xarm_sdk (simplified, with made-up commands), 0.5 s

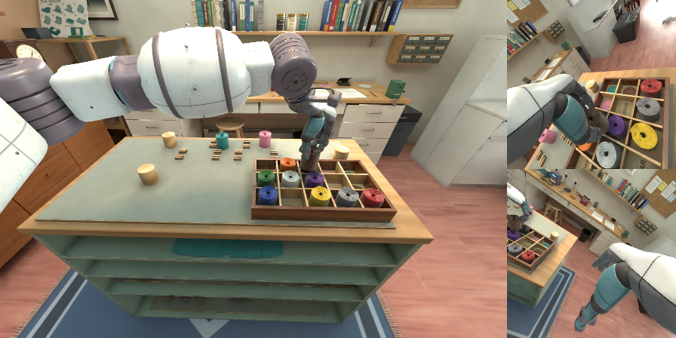R 511 -556 336, 0 0 -100, 100 0 0, 119, tips 21 -14 152, 30 130 154, 6 130 155. L 731 -131 151, 1 -1 -100, -74 68 -2, 46, tips 22 -23 153, 30 -89 155, 5 -90 154. Base. Head 4 38. Camera 262 6 432, 79 6 -61, 7 -100 0
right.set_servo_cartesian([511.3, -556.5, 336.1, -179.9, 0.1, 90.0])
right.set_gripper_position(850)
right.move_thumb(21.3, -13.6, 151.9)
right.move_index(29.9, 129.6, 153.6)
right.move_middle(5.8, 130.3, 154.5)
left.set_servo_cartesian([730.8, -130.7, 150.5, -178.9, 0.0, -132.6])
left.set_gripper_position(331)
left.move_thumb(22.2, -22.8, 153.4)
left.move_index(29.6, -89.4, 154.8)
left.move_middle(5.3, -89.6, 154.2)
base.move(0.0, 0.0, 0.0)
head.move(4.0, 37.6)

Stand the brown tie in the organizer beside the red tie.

right.set_servo_cartesian([511.3, -556.7, 336.0, -180.0, 0.0, 90.0])
right.move_thumb(21.3, -13.5, 151.9)
right.move_index(30.0, 129.5, 153.6)
left.set_servo_cartesian([711.3, -269.5, 143.3, -178.6, 0.0, -132.6])
left.set_gripper_position(225)
left.move_thumb(22.8, -32.9, 152.2)
left.move_index(29.6, -82.3, 153.6)
left.move_middle(5.5, -86.2, 153.3)
base.move(0.1, 0.1, 0.0)
head.move(3.8, 37.6)
